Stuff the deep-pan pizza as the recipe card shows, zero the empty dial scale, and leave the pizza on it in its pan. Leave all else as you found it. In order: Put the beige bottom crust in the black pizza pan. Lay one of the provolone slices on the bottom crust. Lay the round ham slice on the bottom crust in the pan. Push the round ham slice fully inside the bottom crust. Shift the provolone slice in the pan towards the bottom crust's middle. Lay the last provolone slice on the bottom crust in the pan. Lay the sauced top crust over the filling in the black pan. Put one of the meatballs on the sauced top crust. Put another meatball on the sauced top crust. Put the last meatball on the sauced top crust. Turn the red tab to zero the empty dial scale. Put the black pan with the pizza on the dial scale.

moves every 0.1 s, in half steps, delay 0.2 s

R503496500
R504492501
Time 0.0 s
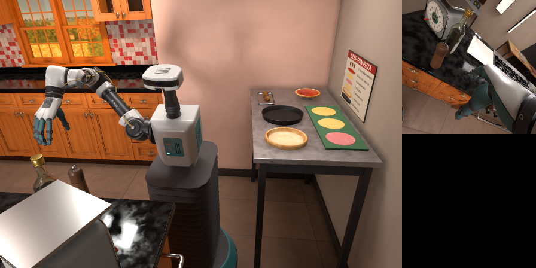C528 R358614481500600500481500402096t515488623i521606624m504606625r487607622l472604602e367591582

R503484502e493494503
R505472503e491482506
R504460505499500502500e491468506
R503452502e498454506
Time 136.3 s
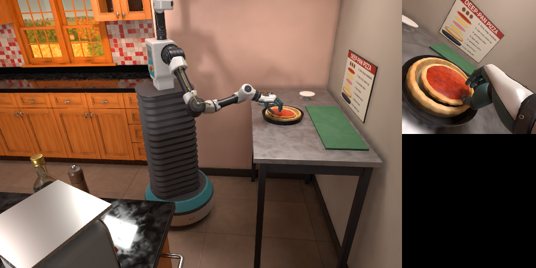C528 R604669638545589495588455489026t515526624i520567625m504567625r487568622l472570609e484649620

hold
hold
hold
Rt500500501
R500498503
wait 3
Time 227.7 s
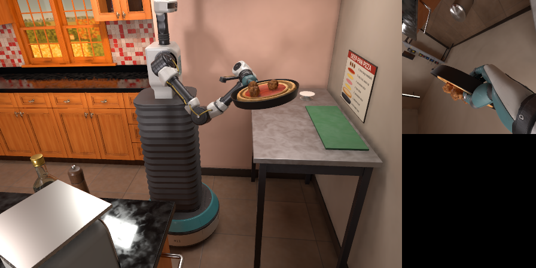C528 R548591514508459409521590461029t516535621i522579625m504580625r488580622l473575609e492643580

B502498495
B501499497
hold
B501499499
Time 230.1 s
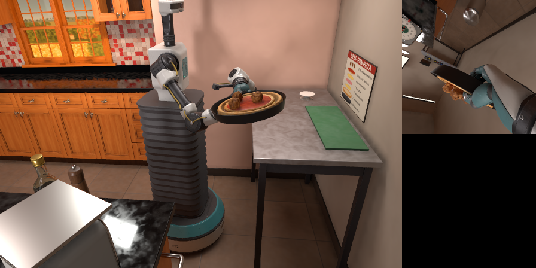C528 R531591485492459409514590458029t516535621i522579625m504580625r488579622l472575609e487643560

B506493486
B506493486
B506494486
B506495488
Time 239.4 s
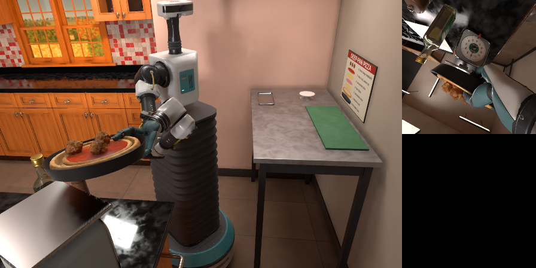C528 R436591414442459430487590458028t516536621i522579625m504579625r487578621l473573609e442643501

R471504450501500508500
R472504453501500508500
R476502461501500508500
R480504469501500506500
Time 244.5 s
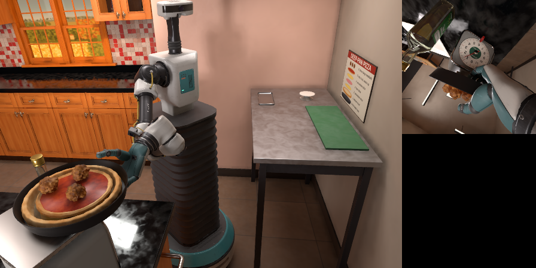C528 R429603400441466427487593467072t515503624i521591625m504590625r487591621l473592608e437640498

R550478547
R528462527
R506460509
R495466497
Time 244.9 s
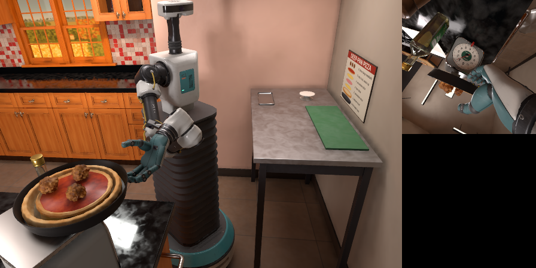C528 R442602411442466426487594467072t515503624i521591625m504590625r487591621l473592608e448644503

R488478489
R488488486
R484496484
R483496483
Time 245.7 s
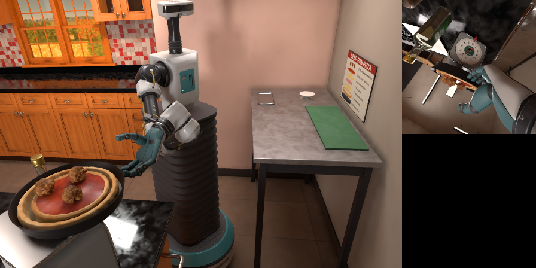C528 R439596406442466426487594467072t515503624i521591625m504590625r487591621l473592608e447639498

R474494474
R476494475
R481494479m500502501
R483496483
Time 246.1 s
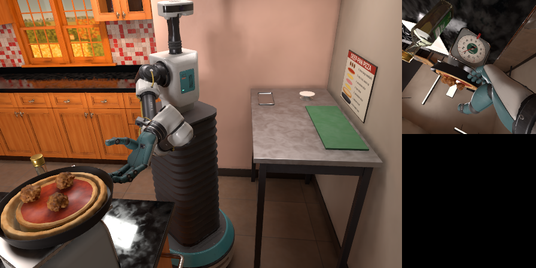C528 R434596400441466426487594467072t515503624i521591625m504590625r487591621l473592608e443636496

R484496484
R488494486
R490494493
hold
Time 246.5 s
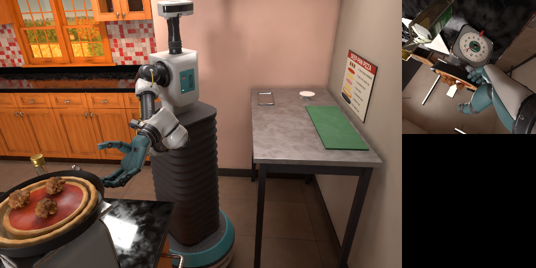C528 R431596396441466426487594467072t515503624i521591625m504590625r487591621l473592608e441634494

hold
Rm500502500
hold
R506494512
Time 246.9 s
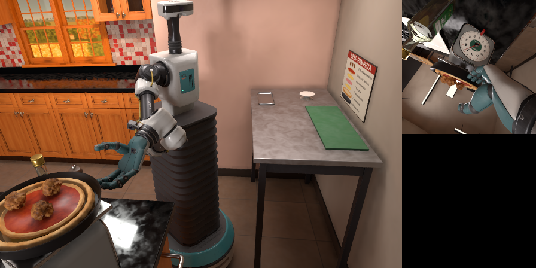C528 R430596395441466426487594467072t515503624i521591625m504590626r487591621l473592608e440634493

R522492531
R542492554m500499500
R557488572
R564488579
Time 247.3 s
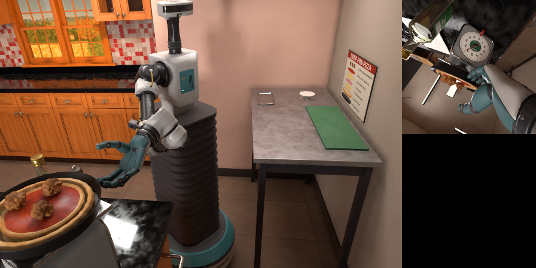C528 R431596397441466426487594467073t515503624i521591625m504592626r487591621l473592608e441635494

R564488579
R555490571
R540492555
R526494536
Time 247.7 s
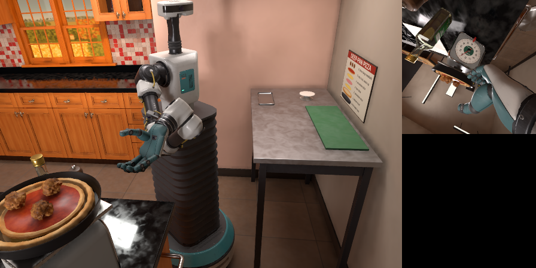C528 R444594412442466426487594467073t515503624i521591625m504591626r487591621l473592608e452640500

R513494519
R506496509
hold
hold
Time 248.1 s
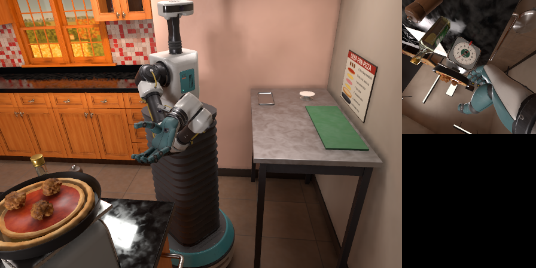C528 R450593420442466426487594467073t515503624i521591625m504591626r487591621l473592608e458642505

hold
hold
hold
hold
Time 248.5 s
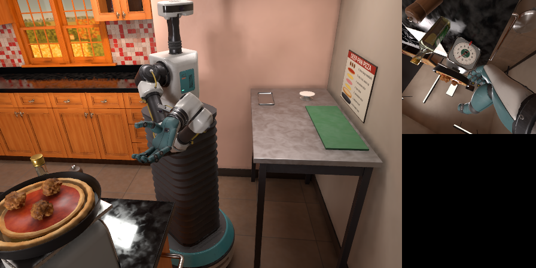C528 R450593420442466426487593467073t515503624i521591625m504591626r487591621l473592608e459642505

hold
hold
hold
hold
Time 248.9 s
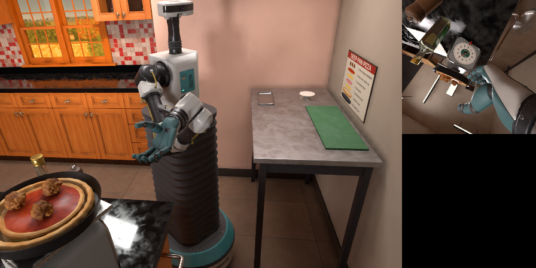C528 R450593420442466426487593467073t515503624i521591625m504591626r487591621l473592608e459642505

done
